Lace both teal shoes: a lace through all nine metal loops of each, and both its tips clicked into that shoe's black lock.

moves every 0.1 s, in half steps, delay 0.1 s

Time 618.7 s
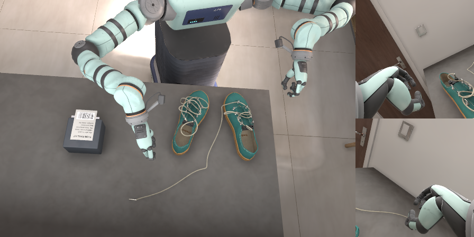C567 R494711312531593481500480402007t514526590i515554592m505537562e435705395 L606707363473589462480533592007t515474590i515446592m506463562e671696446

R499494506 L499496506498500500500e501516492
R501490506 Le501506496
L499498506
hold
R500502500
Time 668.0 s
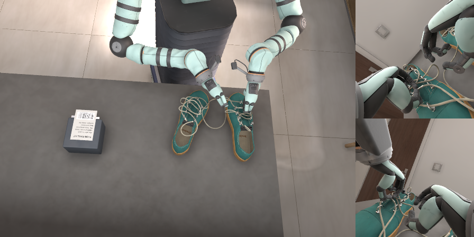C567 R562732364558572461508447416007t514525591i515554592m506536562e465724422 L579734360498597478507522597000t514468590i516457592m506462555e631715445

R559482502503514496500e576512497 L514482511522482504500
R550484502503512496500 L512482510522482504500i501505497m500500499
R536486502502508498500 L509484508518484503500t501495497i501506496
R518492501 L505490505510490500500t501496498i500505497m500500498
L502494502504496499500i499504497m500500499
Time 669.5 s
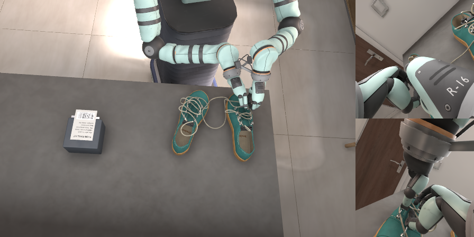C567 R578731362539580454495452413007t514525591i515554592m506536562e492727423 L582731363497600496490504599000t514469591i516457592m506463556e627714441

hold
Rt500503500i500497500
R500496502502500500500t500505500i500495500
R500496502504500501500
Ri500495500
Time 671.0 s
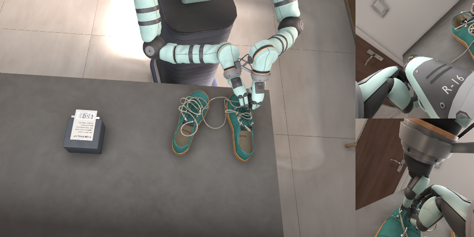C567 R578731363539580455495453412000t515533590i517542591m506536560e492727423 L582731363497600496490504599000t515469591i516457592m506463557e627714441

Ri500496498
Ri499497499m500500498
Ri500497498
R498498502502500500500t500501499i500500499m499500500
R498498502504500499500t500497500i499506500m500500502
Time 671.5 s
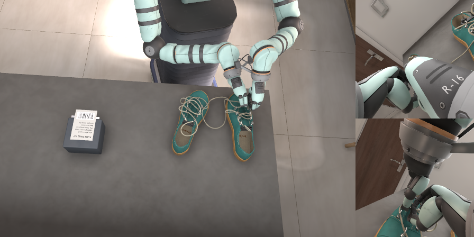C567 R578731363539581456495454411000t515533590i516542591m505536557e492727423 L582731363497600496490504599000t515469591i516457592m506463557e627714441

Rt500493501i498511501m500500502
Rt500493501m500500502
R491494503499500494500m500500502
R486490502498500487500i500502500
R481490503496500485500m500500502e474504500
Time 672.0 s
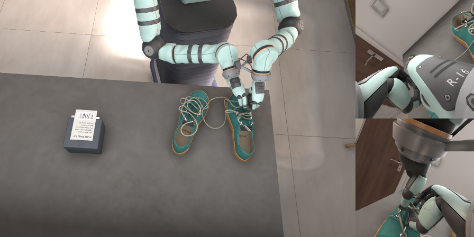C567 R576731363543579456493455411006t514526591i515553592m505536561e490728424 L582731363497600496490504599000t514469591i516457592m506463557e627714441

R481492503496500485500m500500502e474504500
R487494502e486502502
Re496498499
R500496502500500498500
hold
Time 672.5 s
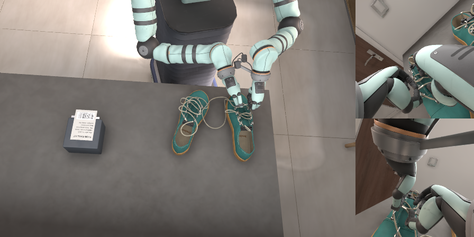C567 R574730363549575455490454412007t514525591i515553592m505536562e486728424 L582731363497600496490504599000t514469591i516457592m506463557e627713441

R500498502
R506502499494490499500
R514504498488480500500
R516506499490480500500
R517508497496488499500t500502500i500497500
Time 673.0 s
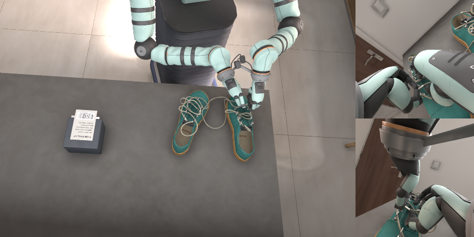C567 R577731362553572456499449414007t514525591i515553592m505536562e483726422 L582731363497600496490504599000t514469591i516457592m506463557e627713441

R511504498500494498500t500505500i500495500
R504498501502498498500i500495500
Ri501495500
Rt500502500i501495500
Rt500500499i501495500
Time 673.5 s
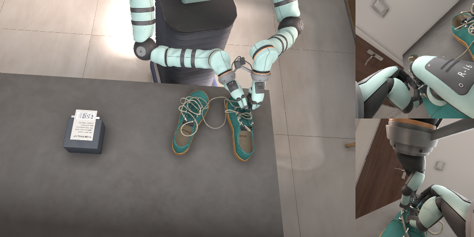C567 R579732362555572458501450414000t514530591i516546592m505536562e484726421 L582731363497600496490504599000t515469591i516457592m506463557e627713441

Rt500498500i500495499
R500496502i500495499
Rt500502499i500498498
Rt501507498i501496497m500500498
Rt501508497i501495497m500500497
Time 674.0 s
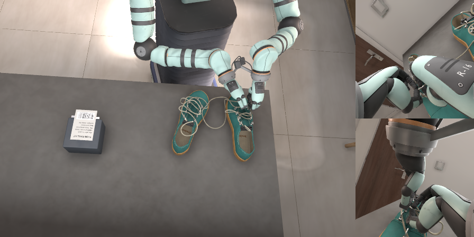C567 R579732362555572458501450414000t514530590i516542591m506536562e484726421 L582731363497600496490504599000t514469591i516457592m506463557e627714441

Rt501505498i501497498
Rt501505498i501496498m500500497 Lt500498499
Rt501506498i501495497m500500497 L498496502502500500500t500499500i500501499
Rt501506497 L498498502504500501500t500501500i500499500
Rt501507497i501494496m500500497
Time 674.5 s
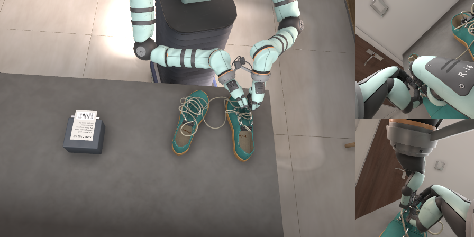C567 R579732362555572458501450414000t515531591i517542592m506536557e484726421 L582731363497600497490502599000t514469591i516457592m506463557e627713441

L500496502t500502500i499498501
Rm500500497 L506488503t500503500i499497500
Rt501505498i501495497 L511480506t500506500i499494500
Rt501503498i501497498m500501499 L513478506i499492499m500500502
R498496502500500502500 L511480504500500502500t500502500m500499503
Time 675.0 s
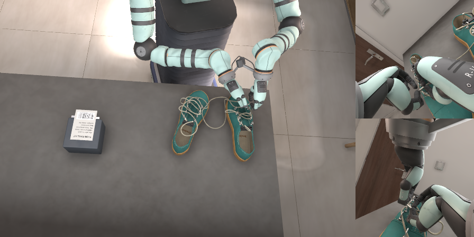C567 R579732362555572458501450414000t515531591i516542592m506537554e484726421 L584728364497600498490502599005t514474591i515450592m506463557e628712441

R497494495498502510500m500501501 L513486498500500510500m500500504
R496490487497504520500m500500502 L512496492498502522500m499500503
R494490485494506523500e516482480 L512502490497504528500m499501502
R494492485494508525500e517484481 L512502490497504530500
R494498487493508527500e522488488 L512504490495504530500m500500501
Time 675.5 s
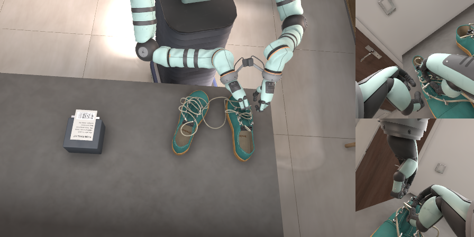C567 R577731359542578454505447415000t515531590i517542592m506537556e486723418 L587727361480598497491501600007t514474591i515447592m505463562e631713443

R496502489493508527500e524490492 L510506488495504532500
R497506491494506525500t500504499 L508510489497504532500
R497510491494506521500i500496498 L508512489497504530500
R497506495496504511500 L506512489495504528500
R498500500499502504500t500504498m500500499 L506512489496504526500
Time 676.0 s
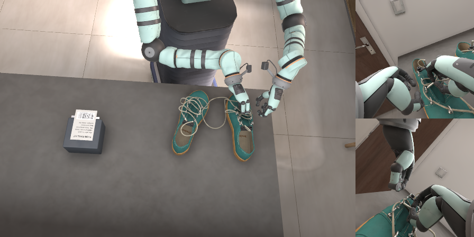C567 R576733355521582447512444418000t515531591i516542592m506537556e492721416 L589731357450587495495503600007t514474591i515447592m505463562e633717449

L503508494497502518500
R498496502500500500500
hold
Ri501497498
hold
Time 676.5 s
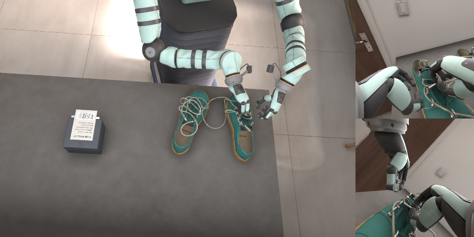C567 R576733355520583447512445418000t514531591i516542592m506537555e492721416 L589732356443582494496504600007t514474591i515447592m505463562e633718450

Rm500500501
hold
hold
L495496503
hold
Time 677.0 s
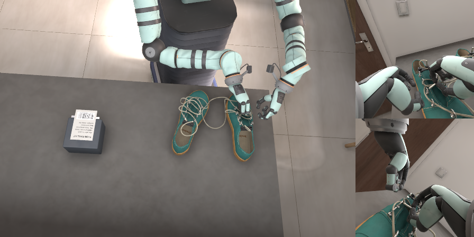C567 R576733355520583447512445418000t514531591i517542592m506537556e492721416 L589732356443582494496504600007t514474591i515447592m505463562e633718450

L498498502
hold
R500498502
R500500500
R500500500
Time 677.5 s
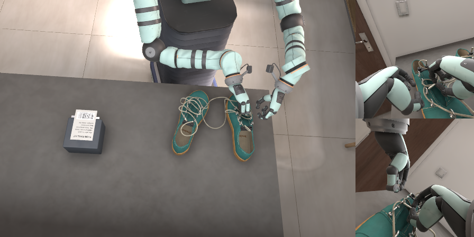C567 R576734355520583447512445418000t514531591i517542592m506537556e492721416 L589732356444582494496504600007t514474591i515447592m505463562e633719450

hold
R502498500
R512500502
R517500505
R519500505
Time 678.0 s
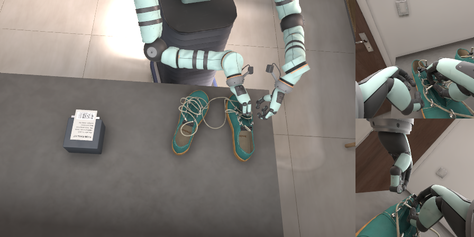C567 R579734355520583447512445418000t514531591i517543592m506537556e495721416 L589732356444582494496504600007t514474591i515447592m505463562e633719450

R515500505
hold
hold
Ri500496497
Ri500496498
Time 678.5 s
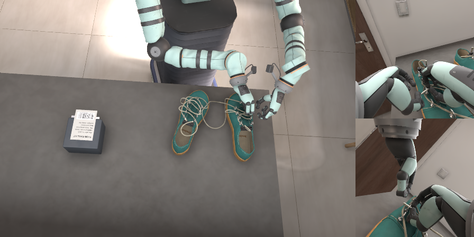C567 R581735355520583447512445418000t514531591i517543592m506537556e497720417 L589732356444582494496504600007t514474591i515447592m505463562e633719450

L498498502498496498500
L491502503493490491500
L487506504492484486500
L485508504490482486500
L485508504491484490500
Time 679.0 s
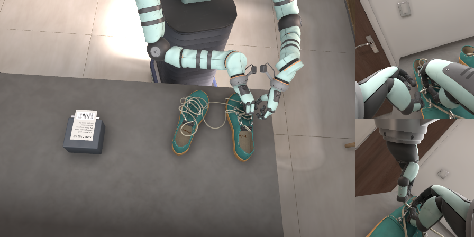C567 R581735355520583447512445418000t514531591i516543592m506537556e497720417 L587734356452586484486510598007t514474591i515447592m505463562e630722452

L487510504
L489510502
hold
hold
hold
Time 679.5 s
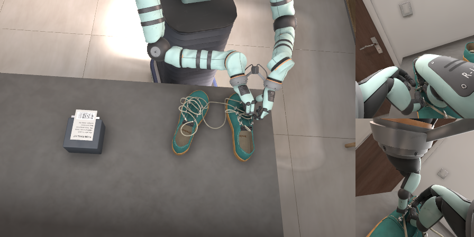C567 R581735355520583447512445418000t514531591i516543592m506537556e497720417 L585736356454587481483512598007t514474591i515447592m505463562e628724453

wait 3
R498498500
hold
R498496502
hold
Lt500499500i500502500
Lt500496500i500505500
L500498502504500499500
Lt500496500i500505500
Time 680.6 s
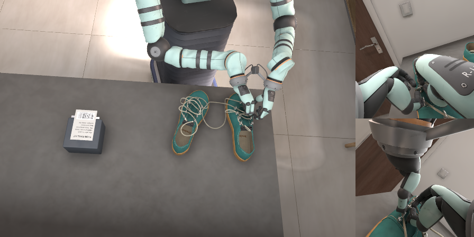C567 R581735355520583447512445418000t514531591i516543592m506537556e497720417 L586736356454587483483510598002t514472591i515450592m505463562e628723453

Li501505500
Lt501498500i501505500
Lt500497500i501505500
L498496502t500496500i500501500
Lt500498499
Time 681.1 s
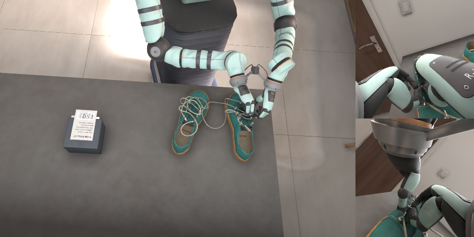C567 R581735355520583447512445418000t514531590i516543592m506537556e497720417 L586736356454587483483510598000t514468591i516455593m505463562e628723453

Lt500498498i500504497
Lt501497498i501506497m500500498
Rt501503499 Lm500500497
R498496502502500500500t501501499i501499498m500500502 Lt501497498
R500496502504502501500t501498499i500505499 Lt501496498i501505497m500500497
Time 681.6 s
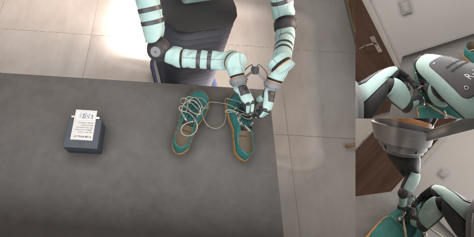C567 R581735355520583448512445417000t514531591i516543592m506537556e497720417 L586736356454587483483510598000t515468590i516456592m505463560e628723453

Rt501495501i499510500m500498504
Rt500494501i498510500m499500505 Lt500497498i500504498m500500497
R497492506t500496500
R494486509 Lm500500498
R498482510499500496500m500500501
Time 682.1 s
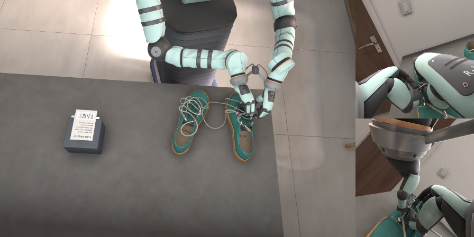C567 R580734356519584449512446417007t515526590i515553591m505537562e497721417 L586736356454587483483510598000t515468590i516457592m505463556e628723453

R502482511500498490500e494498497 L500496502
R507486509499498484500e494498497 L511496504
R509490506499500482500 L524498504
R512494502499500482500 L526496504499504494500
R514496502497500479500 L524490504500506486500
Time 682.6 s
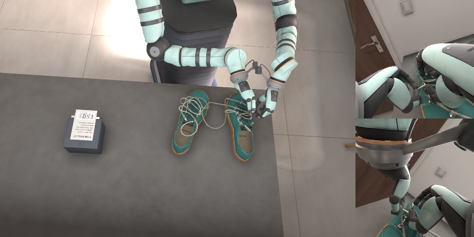C567 R583731357531580448505445417007t515526590i515554591m505537562e496721418 L590736357455588483484511598000t515468590i516457592m505463555e631722454

R511496504497500479500 L520486501502508478500
R511494504499498482500 L514484498501510472500
R510494502499498482500 L513484498501510470500
R510496502499500484500 L512484500501510472500
R506496503498500489500 L508488501501506484500
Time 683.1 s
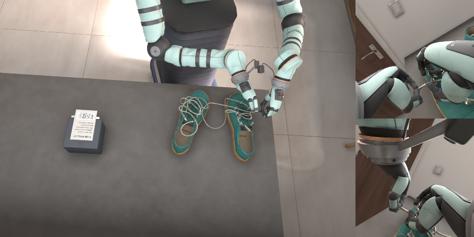C567 R587730358545572448495443418007t515526590i515554591m505537562e497723419 L595733357477596487496512599000t515468590i516457592m505463555e634717450

L502492500501502494500
hold
hold
R507502497498502510500
R515506494499506518500
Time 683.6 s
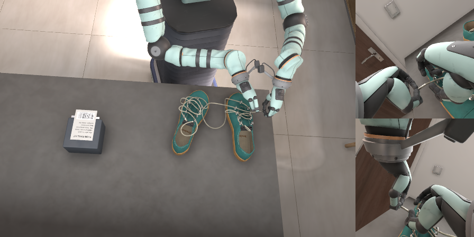C567 R588731357544572447495442418007t515526590i515554591m505537562e498722419 L596733356479597488497512599000t515468590i516457592m505463555e635716449

R515510492499506516500
R512510492499502508500t499502500i500498500
R505504495501500504500t500504500i501495500e508490491
R498498500504500501500e504492490
Rt500503500i500495500
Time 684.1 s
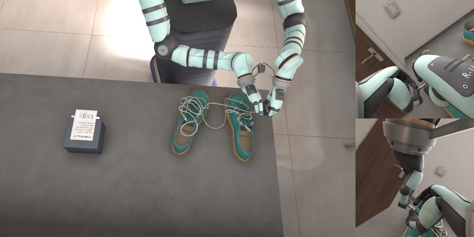C567 R591733355536576446498443418002t515528590i515550591m505537562e503720418 L596733356479597488497512599000t515468590i516457592m505463555e635716449

Ri500495500
Rt500502500i501495500
Rt500503500i501495500
Rt500499500i500498500
Rt500502499i500497499
